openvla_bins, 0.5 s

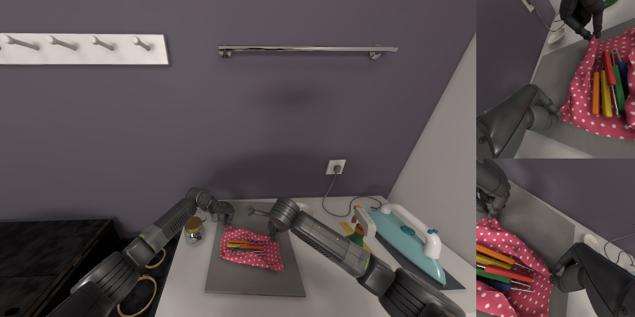R 134 307 618, -3 95 32, 23 -31 92, 0, tips 13 39 124, 17 52 126, 6 45 63, -10 43 56, -22 42 51. L -51 297 713, 0 90 45, -83 25 -50, 0, tips 10 -44 124, 17 -50 125, 6 -45 63, -10 -43 56, -22 -42 51. Base. Camera 822, 0 -90 -45

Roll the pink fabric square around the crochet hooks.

127 142 119 128 128 128 1 128 128 128 128 128 128 128 128 128 128 128 128 128 128 128 128 128 128 128 128 128 0 128 128 128 128 128 128 128 128 128 128 128 128 128 128 128 128 128 128
